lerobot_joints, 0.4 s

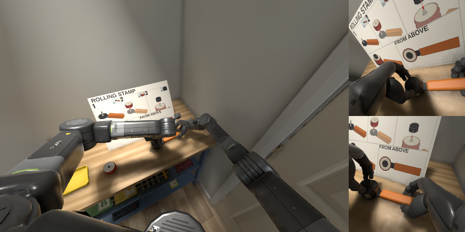R joints 52 -4 -52 33 85 -50 -22, 535 110 18, -37 43 -83, 76 65 0, 22, tips 15 28 124, 24 66 125, 6 66 125, -11 43 56, -22 42 50. L joints 60 33 -85 100 35 -107 131, 447 209 57, 0 0 -100, -40 -92 0, 34, tips 16 -22 124, 24 -71 125, 6 -71 125, -10 -42 58, -22 -41 52. Torso joints 386. Base. Camera 72 19 660, 68 15 -71, 22 -98 0
{"right_j1.pos": 52.3, "right_j2.pos": -3.7, "right_j3.pos": -52.5, "right_j4.pos": 33.1, "right_j5.pos": 84.9, "right_j6.pos": -49.7, "right_j7.pos": -21.7, "right_grip.pos": 23, "right_thumb_x.pos": 15.0, "right_thumb_y.pos": 28.5, "right_thumb_z.pos": 123.9, "right_index_x.pos": 23.5, "right_index_y.pos": 65.6, "right_index_z.pos": 124.9, "right_middle_x.pos": 6.3, "right_middle_y.pos": 66.0, "right_middle_z.pos": 124.6, "right_ring_x.pos": -10.5, "right_ring_y.pos": 43.3, "right_ring_z.pos": 55.6, "right_little_x.pos": -21.9, "right_little_y.pos": 41.7, "right_little_z.pos": 50.4, "left_j1.pos": 59.5, "left_j2.pos": 33.3, "left_j3.pos": -85.5, "left_j4.pos": 99.5, "left_j5.pos": 35.2, "left_j6.pos": -107.3, "left_j7.pos": 131.1, "left_grip.pos": 35, "left_thumb_x.pos": 15.9, "left_thumb_y.pos": -22.5, "left_thumb_z.pos": 124.4, "left_index_x.pos": 24.0, "left_index_y.pos": -71.0, "left_index_z.pos": 124.8, "left_middle_x.pos": 6.2, "left_middle_y.pos": -71.1, "left_middle_z.pos": 125.3, "left_ring_x.pos": -10.2, "left_ring_y.pos": -42.5, "left_ring_z.pos": 57.6, "left_little_x.pos": -21.5, "left_little_y.pos": -40.8, "left_little_z.pos": 52.0, "t1.pos": 385.7, "forward.pos": 0.0, "left.pos": 0.0, "turn_left.pos": 0.0}

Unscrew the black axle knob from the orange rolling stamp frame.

{"right_j1.pos": 52.4, "right_j2.pos": -3.9, "right_j3.pos": -52.4, "right_j4.pos": 32.8, "right_j5.pos": 84.9, "right_j6.pos": -49.7, "right_j7.pos": -21.9, "right_grip.pos": 8, "right_thumb_x.pos": 17.0, "right_thumb_y.pos": 54.5, "right_thumb_z.pos": 113.9, "right_index_x.pos": 22.0, "right_index_y.pos": 52.4, "right_index_z.pos": 120.7, "right_middle_x.pos": 5.3, "right_middle_y.pos": 55.0, "right_middle_z.pos": 119.6, "right_ring_x.pos": -10.2, "right_ring_y.pos": 42.8, "right_ring_z.pos": 55.8, "right_little_x.pos": -22.0, "right_little_y.pos": 41.6, "right_little_z.pos": 50.1, "left_j1.pos": 60.8, "left_j2.pos": 36.5, "left_j3.pos": -88.6, "left_j4.pos": 103.5, "left_j5.pos": 32.4, "left_j6.pos": -101.0, "left_j7.pos": 123.7, "left_grip.pos": 38, "left_thumb_x.pos": 15.5, "left_thumb_y.pos": -20.1, "left_thumb_z.pos": 124.4, "left_index_x.pos": 24.0, "left_index_y.pos": -72.6, "left_index_z.pos": 125.8, "left_middle_x.pos": 6.2, "left_middle_y.pos": -72.8, "left_middle_z.pos": 125.2, "left_ring_x.pos": -10.2, "left_ring_y.pos": -38.9, "left_ring_z.pos": 63.1, "left_little_x.pos": -21.1, "left_little_y.pos": -39.5, "left_little_z.pos": 57.1, "t1.pos": 386.4, "forward.pos": 0.0, "left.pos": 0.1, "turn_left.pos": 0.0}
